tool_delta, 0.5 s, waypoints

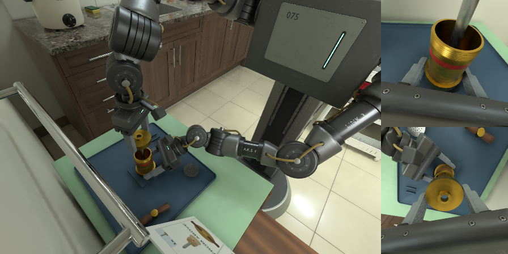R -131 408 361, 0 100 0, -29 0 -96, 68. L -132 559 362, -83 45 -33, -36 0 93, 67. Base. Camera 590, 3 70 71, 100 -4 0

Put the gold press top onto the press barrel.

R500500512500500500488 L500500500500500500488 B500500500
